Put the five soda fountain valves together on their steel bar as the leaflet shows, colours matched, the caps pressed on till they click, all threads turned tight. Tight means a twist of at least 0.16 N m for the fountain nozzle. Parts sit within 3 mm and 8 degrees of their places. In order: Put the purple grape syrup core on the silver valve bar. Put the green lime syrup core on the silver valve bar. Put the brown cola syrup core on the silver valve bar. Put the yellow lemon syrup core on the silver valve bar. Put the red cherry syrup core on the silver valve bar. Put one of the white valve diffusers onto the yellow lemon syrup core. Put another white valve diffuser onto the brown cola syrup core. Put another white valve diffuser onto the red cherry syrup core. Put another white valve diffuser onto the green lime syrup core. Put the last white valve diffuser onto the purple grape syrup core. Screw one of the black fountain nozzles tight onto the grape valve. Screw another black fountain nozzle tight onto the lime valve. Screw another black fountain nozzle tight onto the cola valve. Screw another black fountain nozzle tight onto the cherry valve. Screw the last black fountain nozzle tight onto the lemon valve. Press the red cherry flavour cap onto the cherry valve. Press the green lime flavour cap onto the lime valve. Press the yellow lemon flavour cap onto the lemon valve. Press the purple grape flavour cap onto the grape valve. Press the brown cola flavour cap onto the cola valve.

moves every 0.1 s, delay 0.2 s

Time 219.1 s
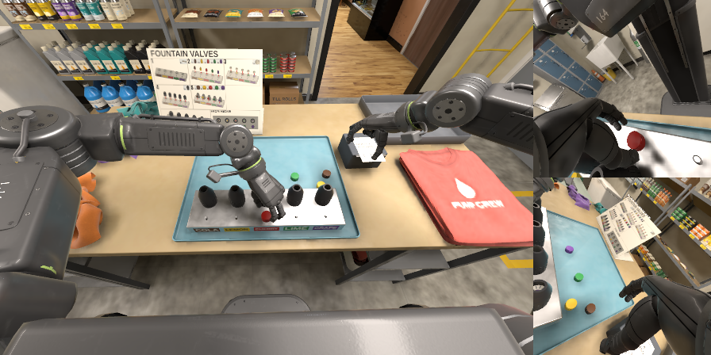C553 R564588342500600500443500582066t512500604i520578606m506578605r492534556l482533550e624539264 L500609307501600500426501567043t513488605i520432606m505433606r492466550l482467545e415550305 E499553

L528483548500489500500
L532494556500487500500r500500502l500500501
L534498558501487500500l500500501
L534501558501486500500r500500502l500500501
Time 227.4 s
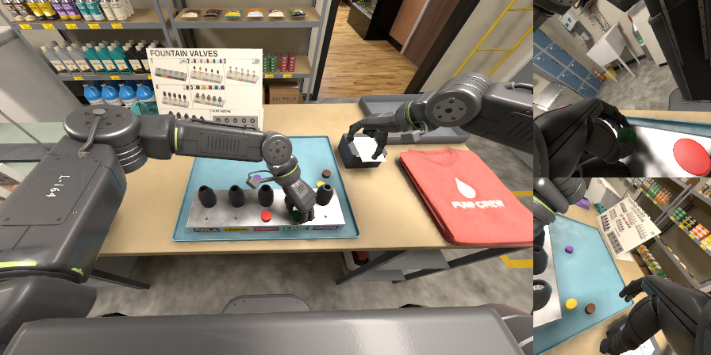C553 R564588342500600500443500582066t512500604i520578606m506578605r492534556l482533550e623539264 L520616307500600500426500567019t513475604i521444605m505443605r492464547l482465543e434554311 E499553

R533499500 Lt500501500
R543499500 L499497499t500501500i500499500m500499500
R544500501 L499493499t500502500i500498500m500498500
R538500501 L499487499t500506500i500495500m500495500r500501501l500500501
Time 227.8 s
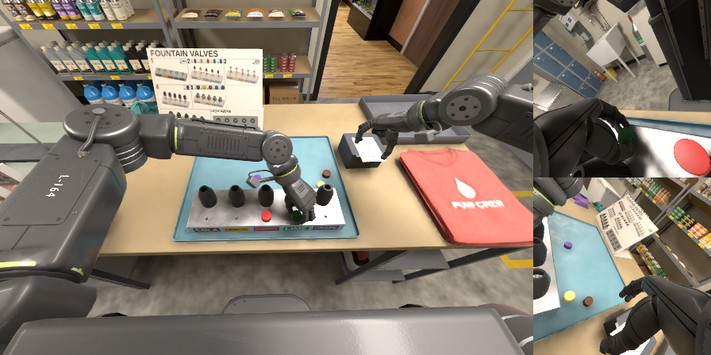C553 R572588342500600500443500582066t512500604i520578606m506578605r492534556l482533550e625541261 L520615307500600500426500567024t512478605i521442605m505441606r492464547l482465543e434554311 E499553

R529499500 L499475499t500512500i500489500m500490500l501502502
R520499500 L500464501500499500500t500512500m500490500r500502505l500502504
R511499499 L508455511500491500500i499494500m500495500r500501504l500501503e503475500
L518455523500482500500t500503500e509471500
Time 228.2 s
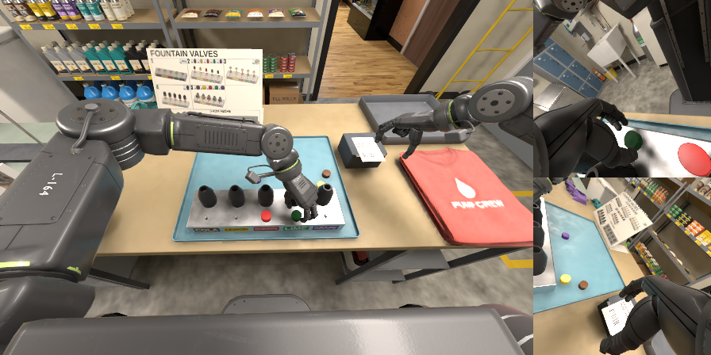C553 R586588342500600500443500582066t512500604i520578606m506578605r492534556l482533550e627545255 L520608307500600500426500567044t512488605i521432605m505431606r492465549l482467545e433550311 E499553

L530468538500471500500r500500502l501500501e519476501
L538484549500463500500l501500501e529483502
L543496555500458499500r500500502l500500501e536488502
L543502555501458499500l500500501e540488500
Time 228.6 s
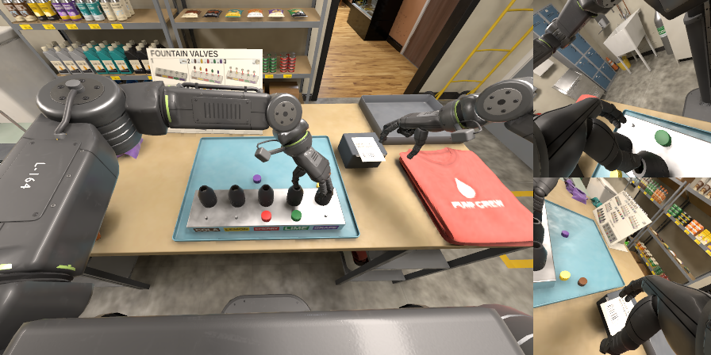C553 R588588343500600500443500582066t512500604i520578606m506578605r492534556l482533550e627545255 L529596319499600499409500542049t512491605i520430605m505430606r492466553l482467547e439541311 E499553

L537513547501464499500r500500502l500500501e539495499
L528524536502472499500l500500501e533509500
L516529521502483499500l500500501e520519501
L506528509r500500501l500500501e509525502
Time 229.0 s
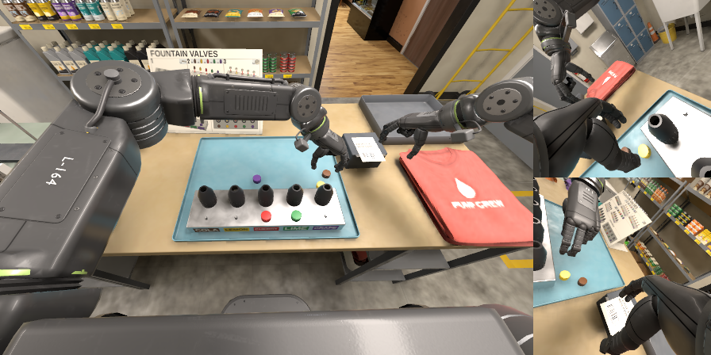C553 R587588342500600500443500582066t512500604i520578606m506578605r492534556l482533550e627545255 L543599336500600498400500498049t512491605i520430605m505430606r492466555l482467549e452540311 E499553

L501520502e502520501
L499512499501499500500e501516501
hold
hold
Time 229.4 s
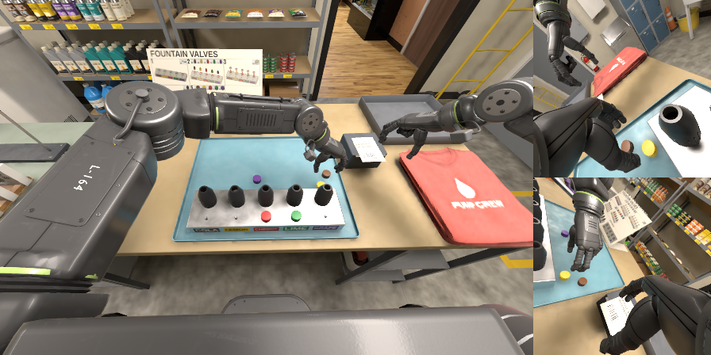C553 R587588342500600499443500582066t512500604i520578606m506578605r492534556l482533550e627545255 L545607339500600500400500491049t512491605i520430605m505430606r492466555l482467549e454547312 E499553

L499500499
hold
hold
L499514499t501496500i500505500m500506500
L499530498e501528499
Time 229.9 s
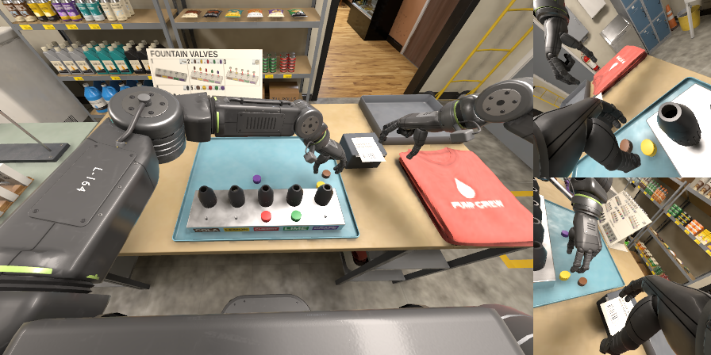C553 R587588342500600500443500582066t512500604i520578606m506578605r492534556l482533550e627545255 L545608339500600500400500491049t512491605i520430605m505430606r492466556l482467549e454548312 E499553

L499542498t500496500i500505500e502542498
L499544499t500500499i500501500e501547495
L499535499t500492499i500504500m500505499r500500499e501538494
L499523499t500498500i500501500m500501500r499500500e502526495
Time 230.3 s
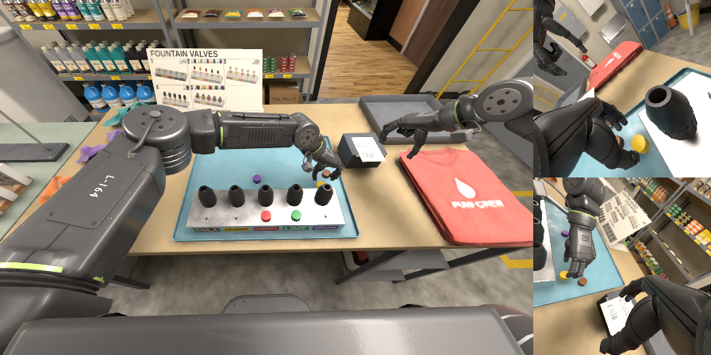C553 R587588342500600500443500582066t512500604i520578606m506578605r492534556l482533550e627545255 L545620339500600499400500491039t513487605i520435606m505436606r492466556l482467549e455559311 E499553

L499511498t500495500i500504500m500503499
Lt500501500i500499500m500498500
hold
Lr501500500
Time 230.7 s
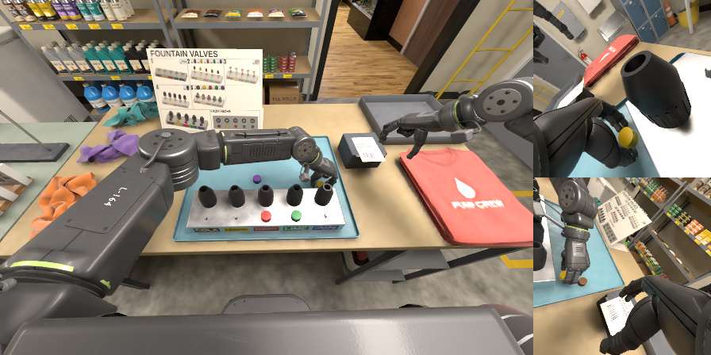C553 R587588342500600500443500582066t512500604i520578606m506578605r492534556l482533550e627545255 L545626339500600500400500491032t513483604i520438606m505439605r491466555l482467549e455565310 E499553

hold
Lt500498500i500504500m500503500
Lt500495500i500506500m500505500
Lm500505500e499506498
Lt500496500i500505500m500505500
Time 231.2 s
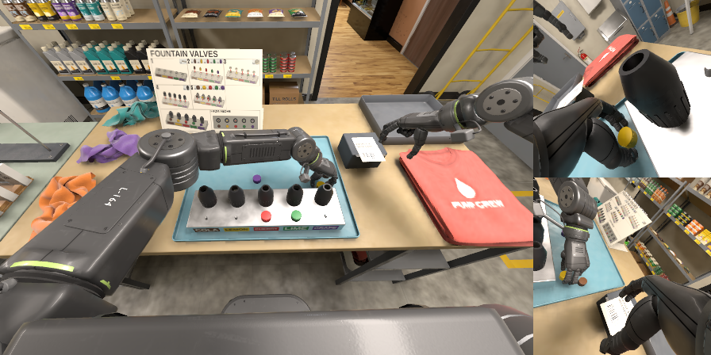C553 R587588342500600500443500582066t512500604i520578606m506578605r492534556l482533550e627545255 L545627339500600500400500491032t513483604i520439606m505438605r492466555l482467550e455566310 E499553

L499499499t500497500i500504500m500504500e501509498
Lt500497500m500503500
Lt500496499i500503499m500502499
L499494499t501490497i499505498m500504498r500500498l501500499
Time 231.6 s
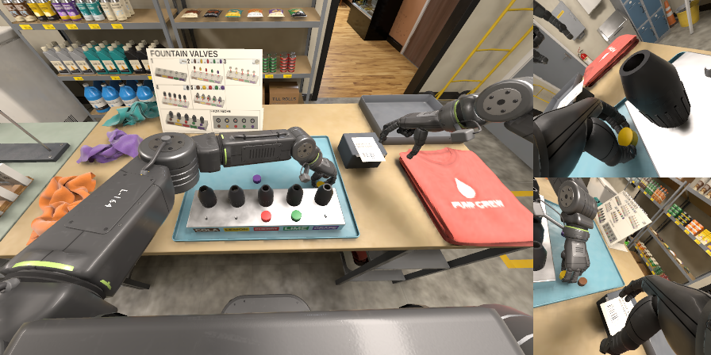C553 R587588342500600500443500582066t512500604i520578606m506578605r492534556l482533550e627545255 L545626339500600500400500491023t513480605i520444606m505444606r492466555l482467550e455568310 E499553

L499487499t501485496i499507498m500506498l501500498
L499473499r500500497
L499461499i499508498m500507498l500500498
L497446498500501500500r500500498l500500498
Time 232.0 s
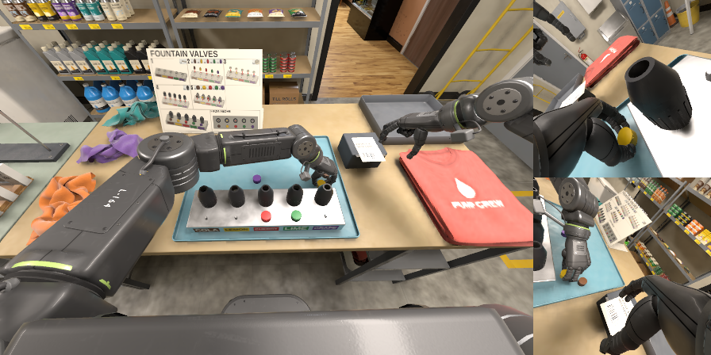C553 R587588342500600499443500582066t512500604i520578606m506578605r492534556l482533550e627545255 L545622339500600500400500491021t513478604i520445605m505444605r492466553l483467548e454566310 E499553

L492437495500503500500r499500498e489466505
L477440488500508500500r499500498l500500498
L461451480500514500500
L446469473499519500500t502486496i499507498r500499498l500499498
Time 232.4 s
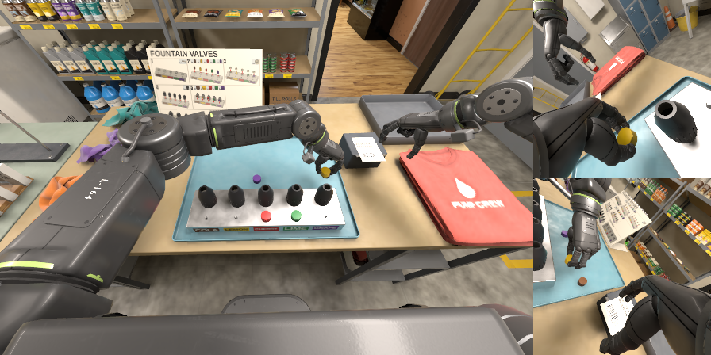C553 R587588342500600499443500582066t512500604i520578606m506578605r492534556l482533550e627545255 L544605338500600500400500493020t512478604i520445605m506445605r492466551l482467546e451558312 E499553

L437485468499522500500
R499499499 L433495466499524500500e443506489
L432499466499525500500r500499498l500499499e444504485
L433500466499525501500e447501482
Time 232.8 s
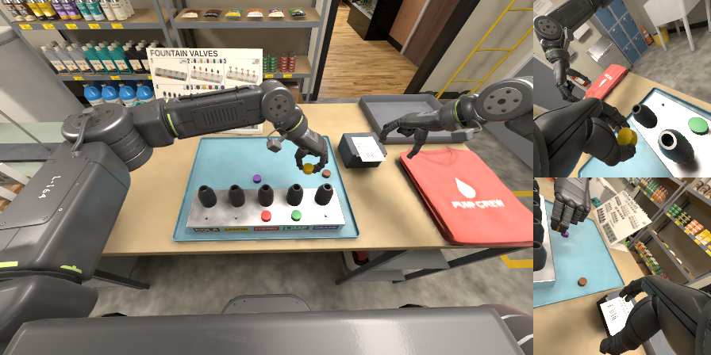C553 R587587342500600500443500582066t512500604i520578606m506578605r492534556l482533550e627545255 L525595329501600501401501515020t513478604i520445605m506445605r492465549l482466544e435554311 E499553

L433500465498525501500e450503479
L433501465498525501500e452503476
L434504466498524501500e453496473
L441514470499521501500e460495474
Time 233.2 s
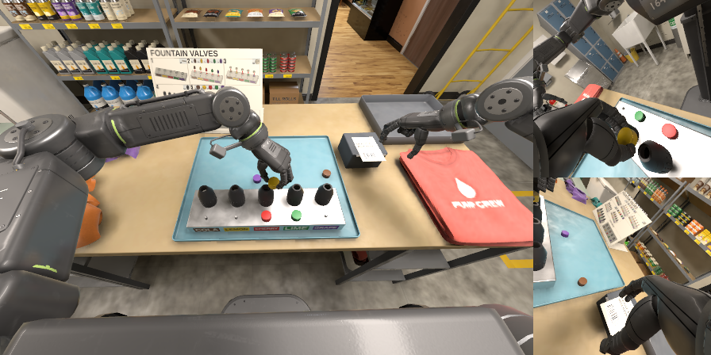C553 R588588342500600500443500582066t512500604i520578606m506578605r492534556l482533550e627545255 L502594317501600501410500543020t513478604i520445605m506445605r492465547l482465543e415555305 E499553

L451523475499518501500e470499478
L468528483499512501500
L482527490499507501500
L492520495
